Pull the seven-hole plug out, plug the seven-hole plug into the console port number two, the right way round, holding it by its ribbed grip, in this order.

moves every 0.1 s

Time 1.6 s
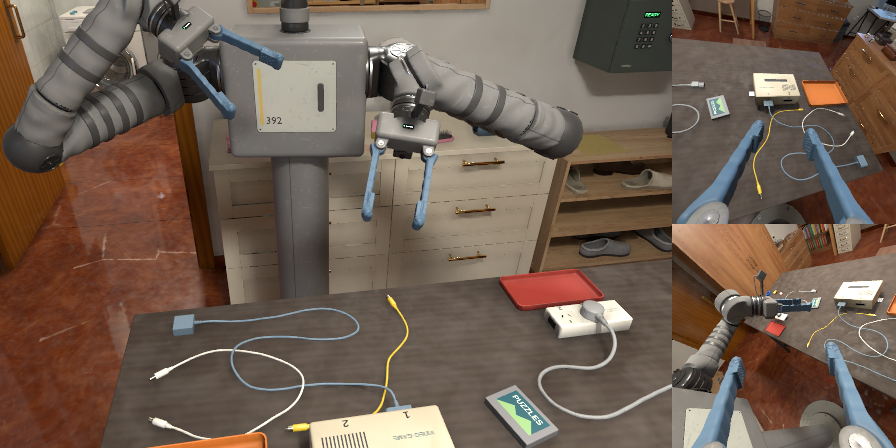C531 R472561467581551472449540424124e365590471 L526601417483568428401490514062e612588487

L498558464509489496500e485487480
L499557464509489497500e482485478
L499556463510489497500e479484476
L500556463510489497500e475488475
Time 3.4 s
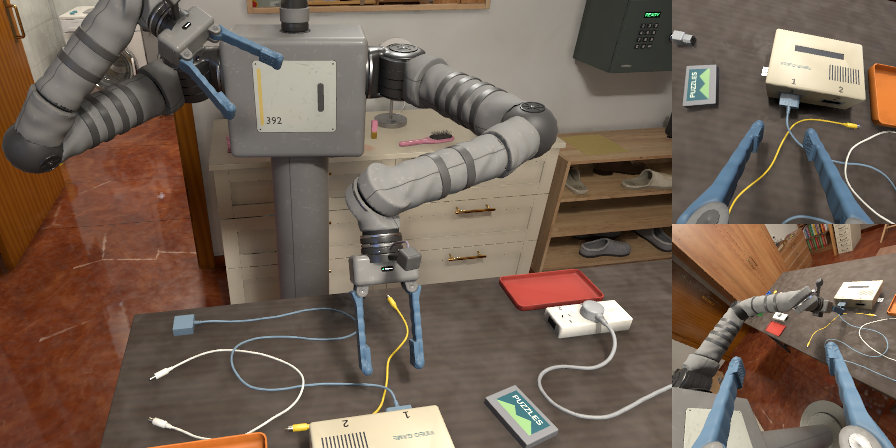C531 R472561467581551473449540424124e365590471 L526644387509584447401500483062e591580467

L500504493
L501509486500500500497
L502515476
L502517470500500500491
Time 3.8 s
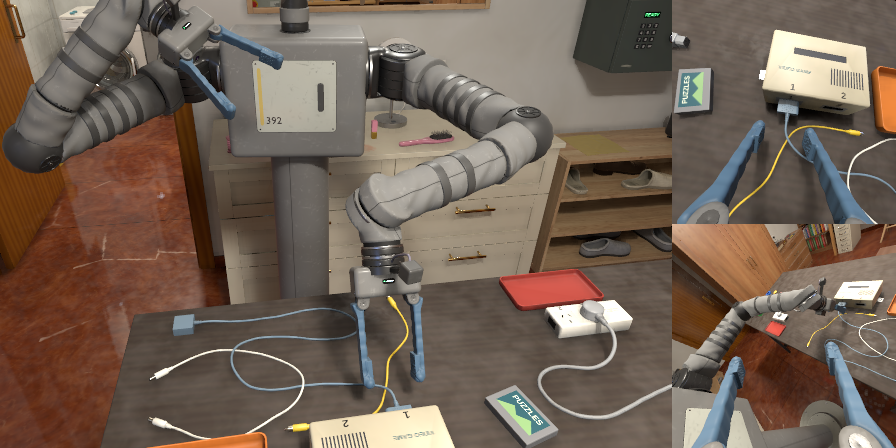C531 R472561467581551472449540424124e365590471 L527647382509585447401500483055e589582466

L503516470
L502512474
L502507481
L501504488
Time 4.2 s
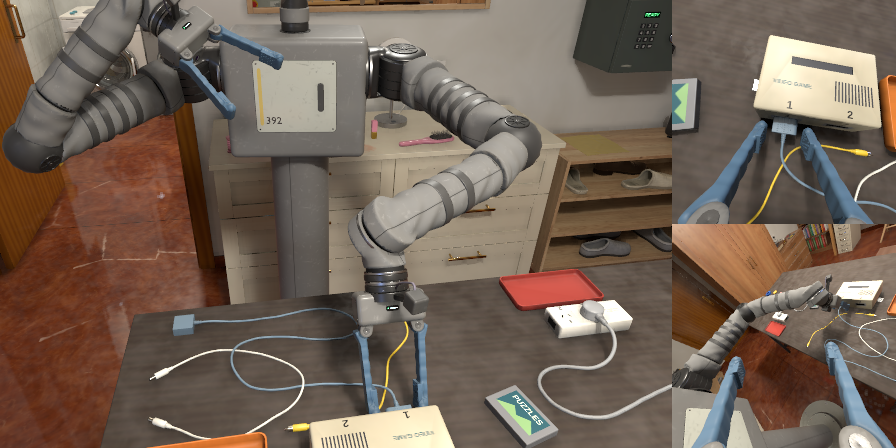C531 R472561467581551472449540424124e365590471 L527651373509585448401500483053e583585463

hold
hold
hold
L500500500500500500460
L500500500500500500460
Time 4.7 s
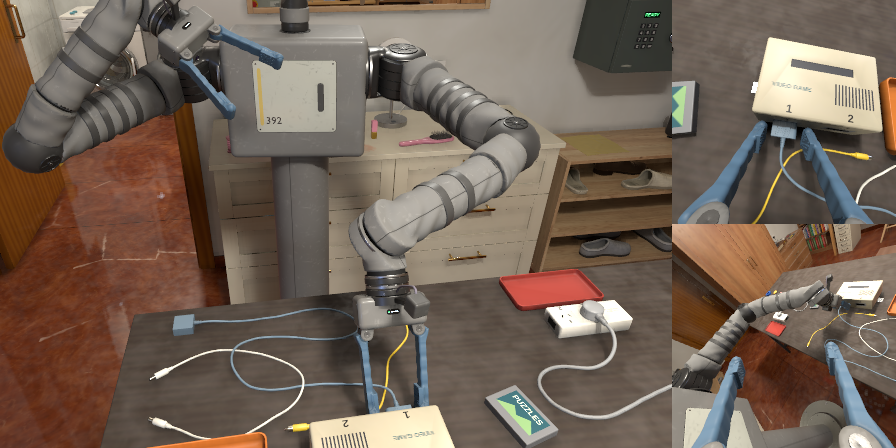C531 R472561467581551473449540424124e365590471 L528652372509585447401500483053e583585463

L500500500500500500460
L500500500500500500460
L499500500500500500490
L499500500500500500490
L499500500500500500490
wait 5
L499500503
L499500507
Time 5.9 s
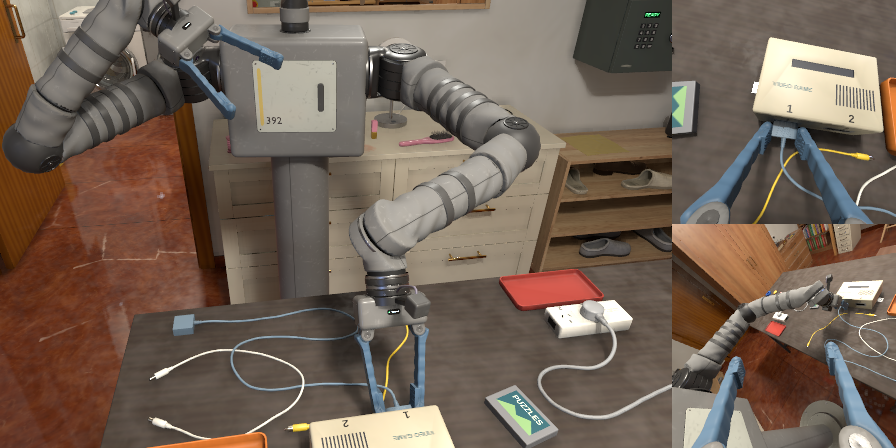C531 R472561467581551473449540424124e365590471 L528652372509585447401500483036e583585463

L498500511
L496500515
L493500517
L488499515
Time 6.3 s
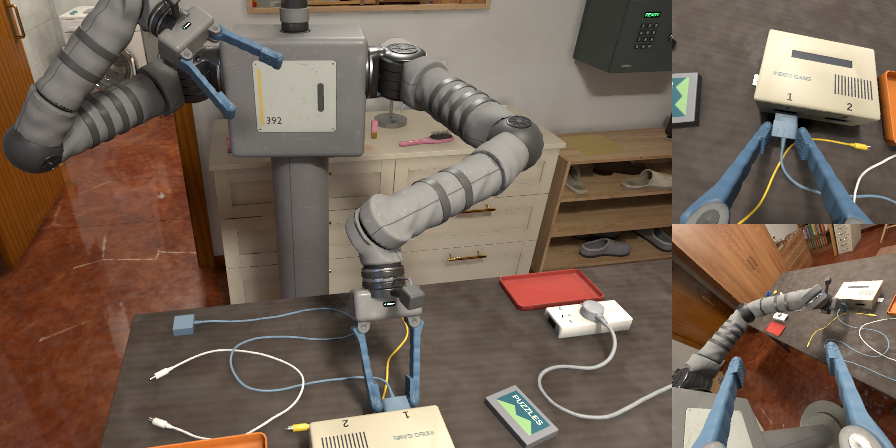C531 R472561467581551473449540424124e365590471 L526652377509585447401500483036e585585464

L479500512e491494495
L469500509e481488489
L462500503e471488486
L460500497
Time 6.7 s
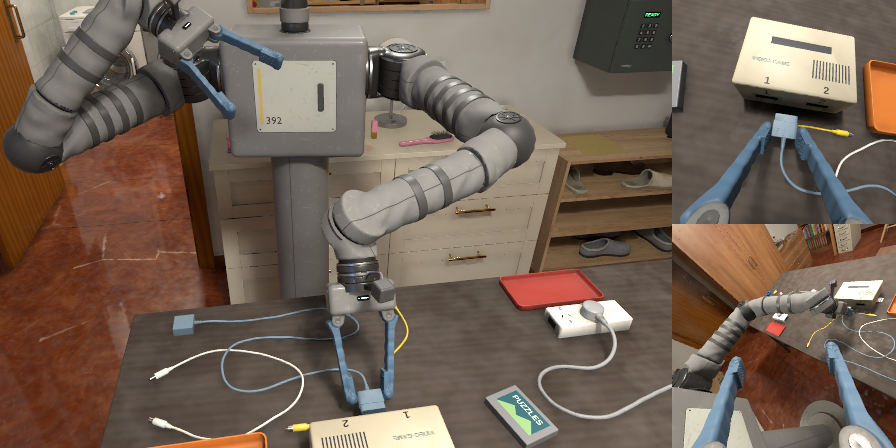C531 R472561467581551473449540424124e365590471 L516652379509585447401500483036e579582461

L464500491
L470500487
L482499485
L491500487
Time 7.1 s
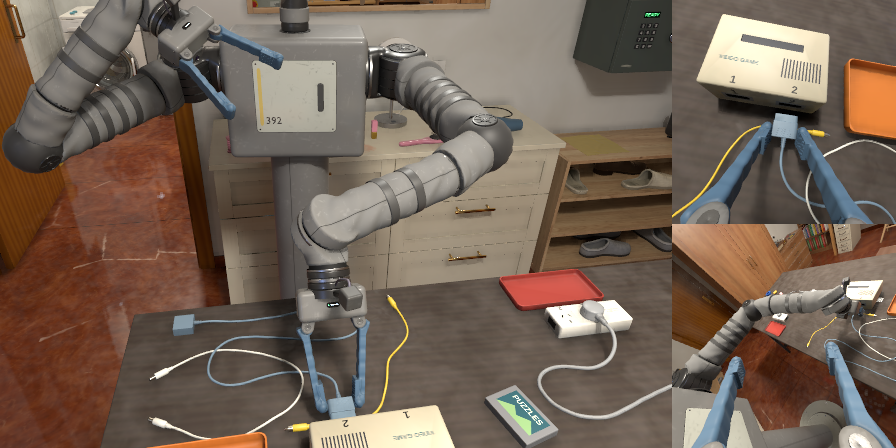C531 R472561467581551472449540424124e365590471 L506651375509585448401500483036e569582457

L498500490
L500500494
L501500497
hold
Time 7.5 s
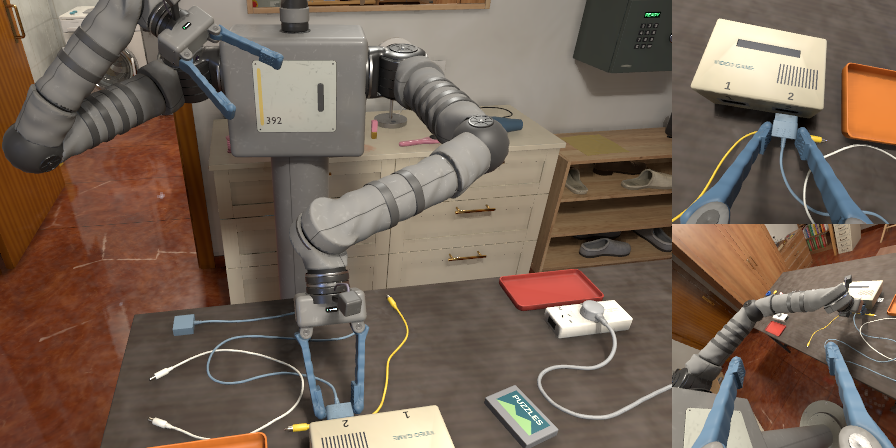C531 R472561467581551473449540424124e365590471 L506652373509585448401500483036e567583456

hold
L501500498
L501501497
L501501495
L501500494
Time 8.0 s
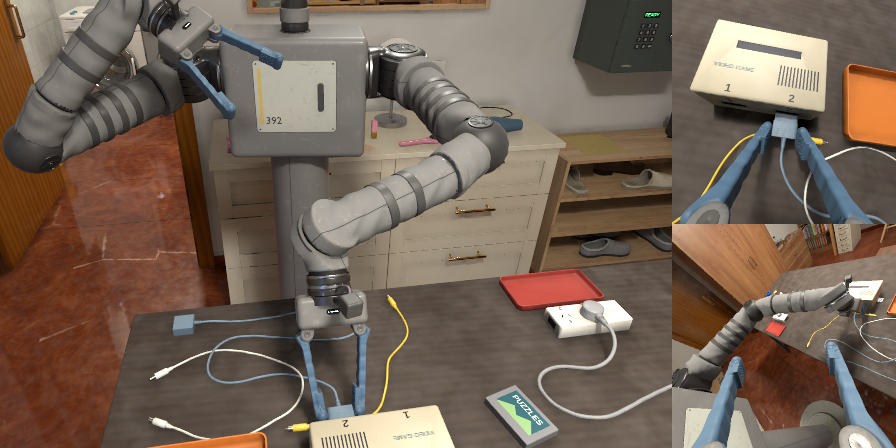C531 R472561467581551472449540424124e365590471 L507652372509585448401500483036e566583456

L501499494
L501499495
L501500496
hold
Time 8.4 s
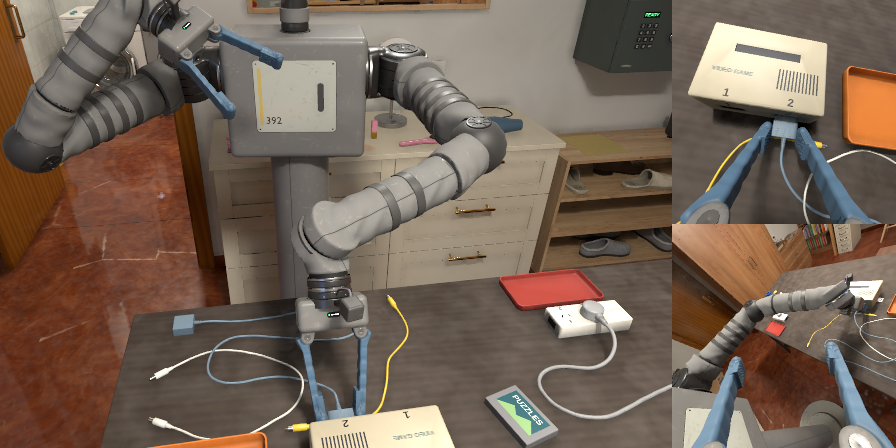C531 R472561467581551472449540424124e365590471 L507652371509585448401500483036e566583456

hold
hold
L501500496
L502500493
L502500491
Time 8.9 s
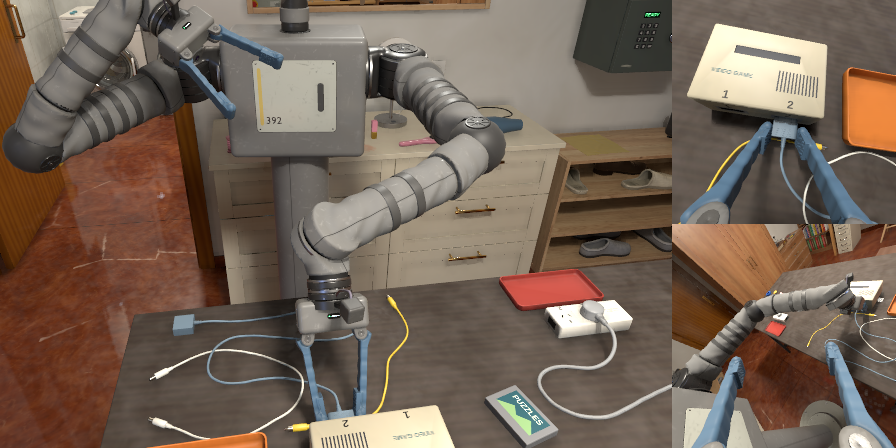C531 R472561467581551472449540424124e365590471 L507652370509585448401500483036e565583456

L502500490
L503500489
L503500489
hold
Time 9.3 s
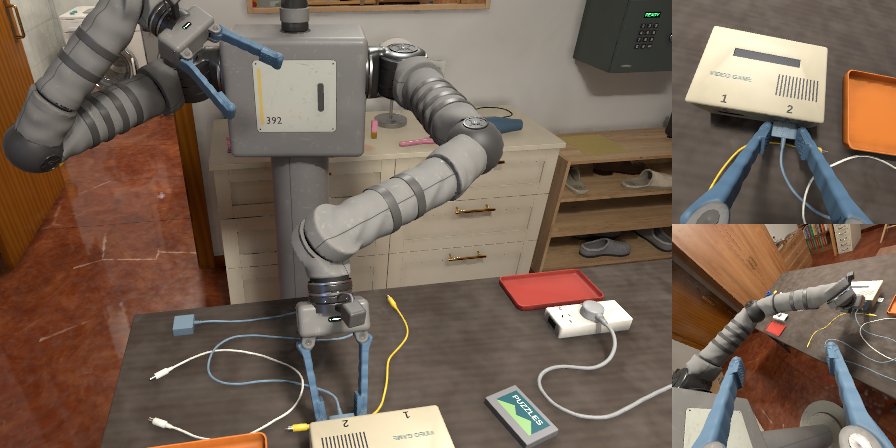C531 R472561467581551472449540424124e365590471 L507652369509585448401500483036e564583456

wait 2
L501500496
L501500499
L500500500
L500500501
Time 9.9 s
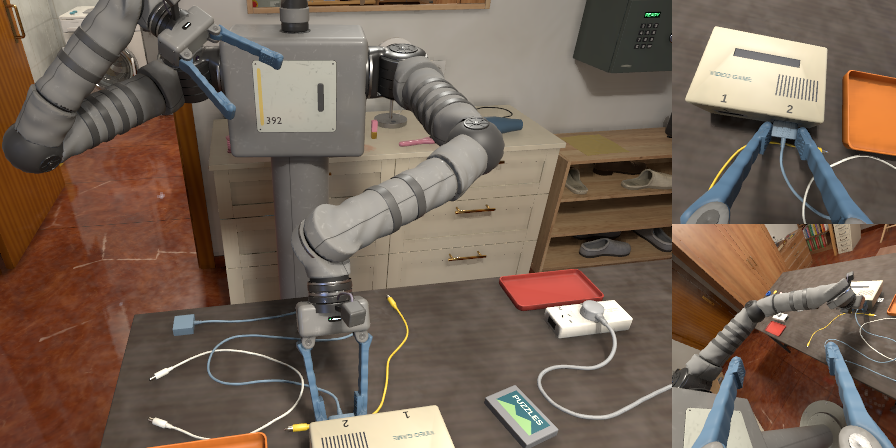C531 R472561467581551472449540424124e365590471 L507652369509585448401500483036e565583456

hold
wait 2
L500500502499500500526
hold
hold
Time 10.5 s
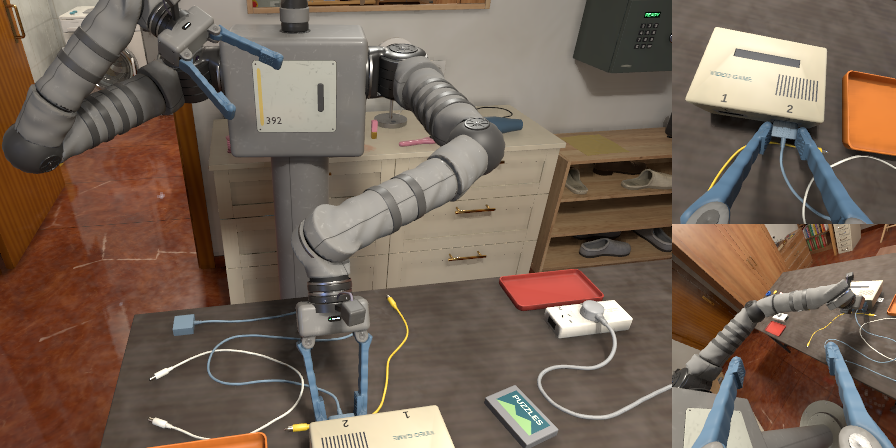C531 R472561467581551473449540424124e365590471 L507652369509584447401500483037e565583456

hold
L500499500500500500500
hold
L500496502
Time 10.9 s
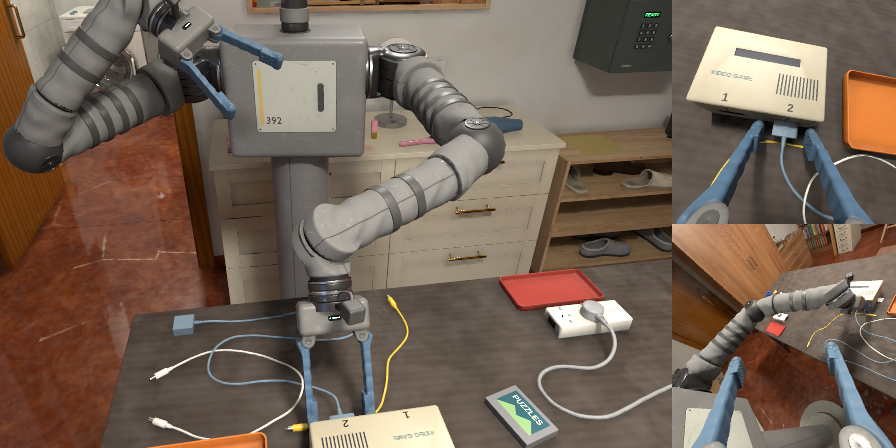C531 R472561467581551473449540424124e365590471 L507652369509584447401500483062e565583456

L499490506501500500500
L498480514
L496468523502500500500
L494460532502500500500
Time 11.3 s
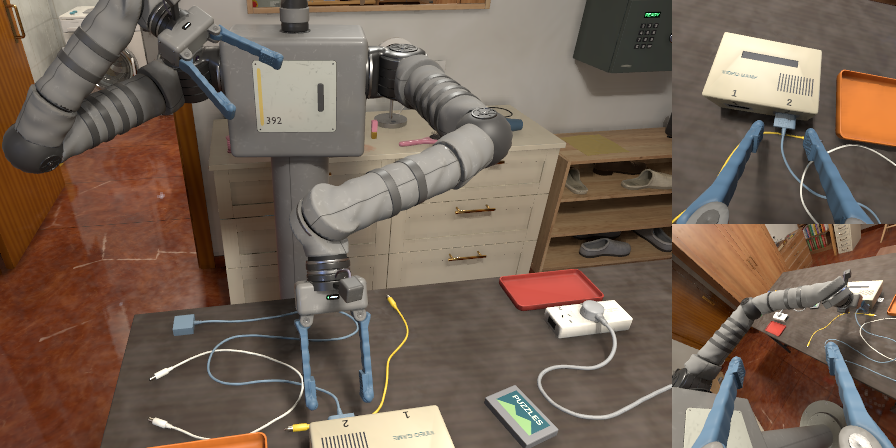C531 R472561467581551473449540424124e365590471 L506644375509585448401500483062e567579456

L493456538503500501500
L493460539503500501500
L494465535503500500500
L495474528503500500500
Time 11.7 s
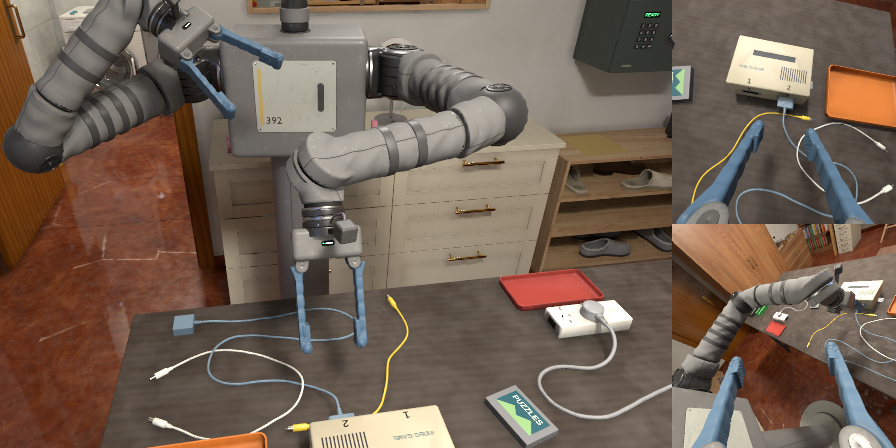C531 R472561467582551473449540424124e365590471 L504631387508586450401500483062e573569458

L497482520
L499490513
hold
hold
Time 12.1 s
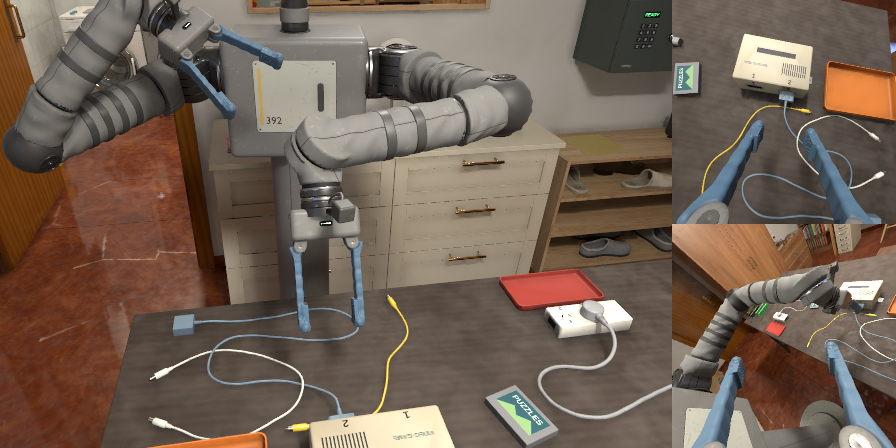C531 R472561467581551473449540424124e365590471 L504627392508587451401500483062e574566459

hold
L499500500
hold
hold
hold
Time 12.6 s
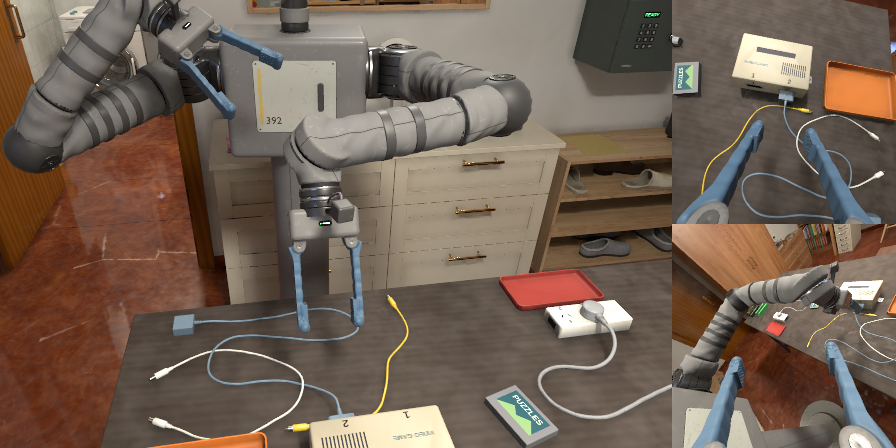C531 R472561467581551473449540424124e365590471 L503627392508587451401500483062e574566459

hold
hold
hold
hold
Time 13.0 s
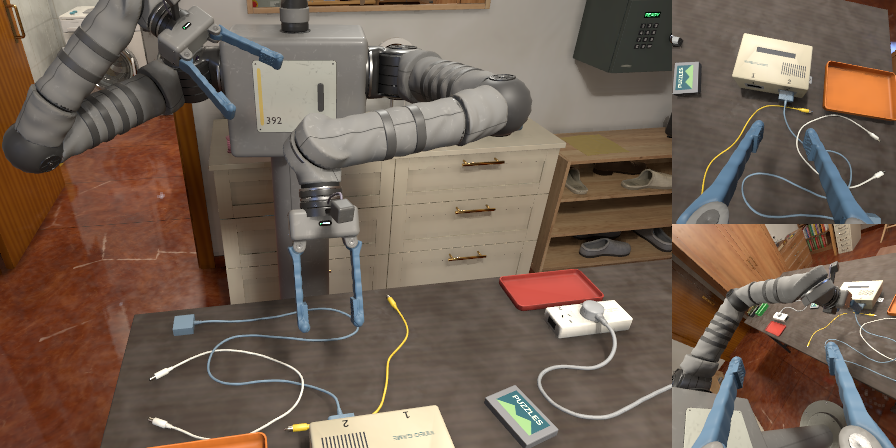C531 R472561467581551473449540424124e365590471 L503627392508587451401500483062e574566459

hold
hold
hold
hold
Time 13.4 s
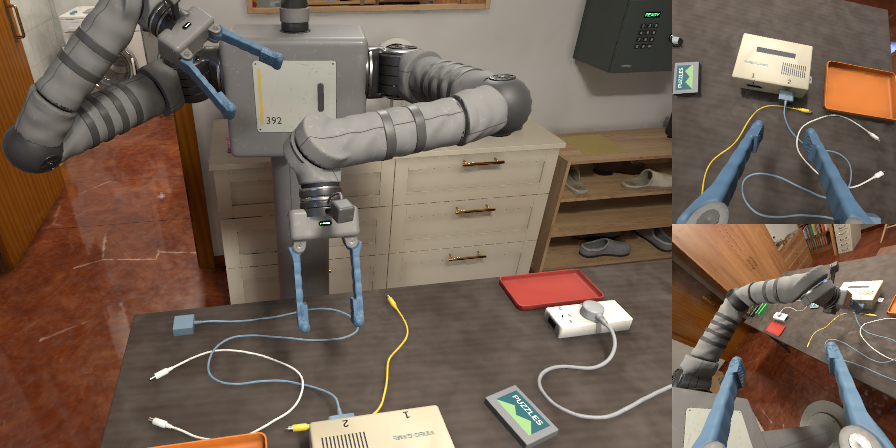C531 R472561467581551473449540424124e365590471 L503627392508587451401500483062e574566459

done
